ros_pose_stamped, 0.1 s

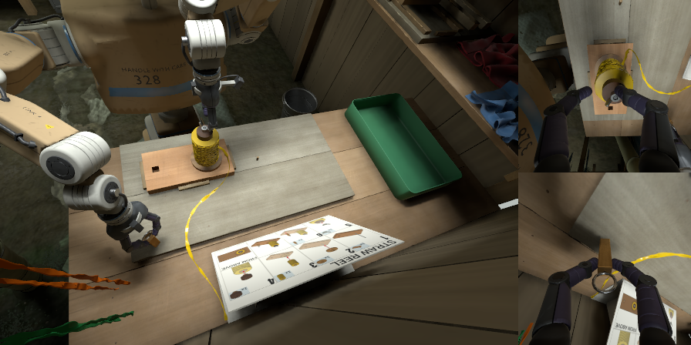R 539 -191 892, 20 13 -97, -53 85 0, 13, tips 0 -15 146, 0 15 146. L 322 53 1032, -1 0 -100, 99 -10 -1, 33, tips 0 23 145, 0 -27 146. Base. Camera 743 -82 1558, -36 33 -87, 42 89 16
right_pose: {position: {x: 0.5393, y: -0.1913, z: 0.8924}, orientation: {x: -0.276, y: 0.953, z: 0.034, w: 0.117}}
right_gripper: {position: 0.0134}
right_thumb: {thumb_x: 0.0000, thumb_y: -0.0152, thumb_z: 0.1456}
right_index: {index_x: 0.0000, index_y: 0.0148, index_z: 0.1463}
left_pose: {position: {x: 0.3221, y: 0.0534, z: 1.0319}, orientation: {x: -0.742, y: -0.670, z: 0.001, w: 0.003}}
left_gripper: {position: 0.0332}
left_thumb: {thumb_x: 0.0000, thumb_y: 0.0230, thumb_z: 0.1450}
left_index: {index_x: 0.0000, index_y: -0.0269, index_z: 0.1465}
base: {forward: 0.0000, left: 0.0000, turn_left: 0.000}

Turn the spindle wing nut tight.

right_pose: {position: {x: 0.5393, y: -0.1915, z: 0.8925}, orientation: {x: -0.276, y: 0.953, z: 0.034, w: 0.116}}
right_gripper: {position: 0.0005}
right_thumb: {thumb_x: 0.0000, thumb_y: 0.0066, thumb_z: 0.1347}
right_index: {index_x: 0.0000, index_y: -0.0168, index_z: 0.1287}
left_pose: {position: {x: 0.3283, y: 0.0362, z: 1.0316}, orientation: {x: -0.742, y: -0.670, z: 0.000, w: 0.002}}
left_gripper: {position: 0.0385}
left_thumb: {thumb_x: 0.0000, thumb_y: 0.0286, thumb_z: 0.1461}
left_index: {index_x: 0.0000, index_y: -0.0271, index_z: 0.1465}
base: {forward: 0.0002, left: -0.0001, turn_left: 0.000}
